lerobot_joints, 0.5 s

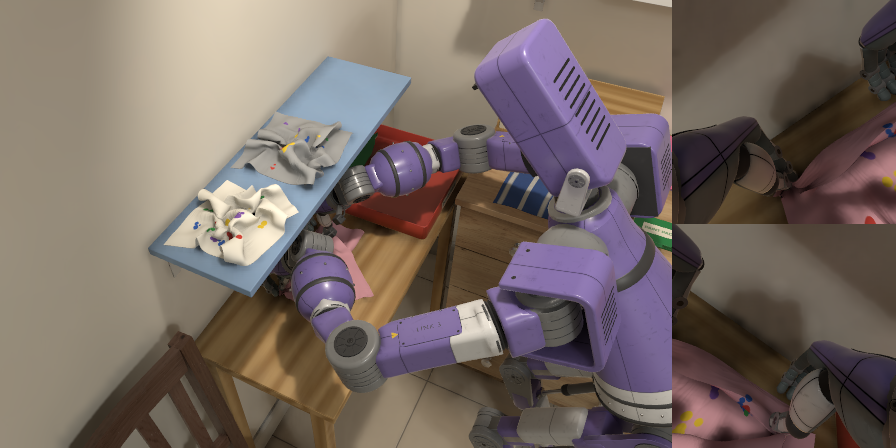R joints 100 13 -78 70 36 -66 57, 663 6 21, 1 0 -100, 100 8 1, 25, tips 15 27 124, 21 67 125, 4 67 126, -12 68 122. L joints 101 41 -82 87 43 -62 60, 645 181 23, 0 0 -100, -100 -8 0, 0, tips 12 -45 124, 23 -46 124, 4 -55 127, -13 -47 121. Torso joints 343. Base. Camera 37 833 1168, 38 -56 -73, -85 -53 -4
{"right_j1.pos": 99.9, "right_j2.pos": 13.3, "right_j3.pos": -77.9, "right_j4.pos": 70.1, "right_j5.pos": 36.4, "right_j6.pos": -65.7, "right_j7.pos": 57.5, "right_grip.pos": 26, "right_thumb_x.pos": 14.6, "right_thumb_y.pos": 26.9, "right_thumb_z.pos": 124.5, "right_index_x.pos": 20.8, "right_index_y.pos": 67.0, "right_index_z.pos": 125.2, "right_middle_x.pos": 3.6, "right_middle_y.pos": 67.2, "right_middle_z.pos": 125.5, "right_ring_x.pos": -12.4, "right_ring_y.pos": 67.7, "right_ring_z.pos": 121.8, "left_j1.pos": 101.2, "left_j2.pos": 40.6, "left_j3.pos": -81.7, "left_j4.pos": 86.9, "left_j5.pos": 42.5, "left_j6.pos": -61.9, "left_j7.pos": 60.5, "left_grip.pos": 0, "left_thumb_x.pos": 11.7, "left_thumb_y.pos": -44.5, "left_thumb_z.pos": 124.1, "left_index_x.pos": 22.9, "left_index_y.pos": -46.3, "left_index_z.pos": 124.4, "left_middle_x.pos": 4.2, "left_middle_y.pos": -54.6, "left_middle_z.pos": 127.1, "left_ring_x.pos": -12.8, "left_ring_y.pos": -46.7, "left_ring_z.pos": 121.1, "t1.pos": 342.6, "forward.pos": 0.0, "left.pos": 0.0, "turn_left.pos": 0.0}

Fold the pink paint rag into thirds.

{"right_j1.pos": 99.2, "right_j2.pos": 13.0, "right_j3.pos": -78.0, "right_j4.pos": 69.2, "right_j5.pos": 35.8, "right_j6.pos": -64.8, "right_j7.pos": 57.5, "right_grip.pos": 19, "right_thumb_x.pos": 15.6, "right_thumb_y.pos": 32.7, "right_thumb_z.pos": 123.5, "right_index_x.pos": 20.8, "right_index_y.pos": 65.0, "right_index_z.pos": 125.2, "right_middle_x.pos": 3.6, "right_middle_y.pos": 65.2, "right_middle_z.pos": 125.5, "right_ring_x.pos": -12.4, "right_ring_y.pos": 61.7, "right_ring_z.pos": 121.8, "left_j1.pos": 101.2, "left_j2.pos": 40.6, "left_j3.pos": -81.7, "left_j4.pos": 86.8, "left_j5.pos": 42.6, "left_j6.pos": -61.8, "left_j7.pos": 60.4, "left_grip.pos": 0, "left_thumb_x.pos": 17.6, "left_thumb_y.pos": -67.1, "left_thumb_z.pos": 114.3, "left_index_x.pos": 19.2, "left_index_y.pos": -35.0, "left_index_z.pos": 119.5, "left_middle_x.pos": 4.7, "left_middle_y.pos": -43.8, "left_middle_z.pos": 121.7, "left_ring_x.pos": -12.8, "left_ring_y.pos": -46.6, "left_ring_z.pos": 121.2, "t1.pos": 342.6, "forward.pos": -0.2, "left.pos": 0.0, "turn_left.pos": 0.0}
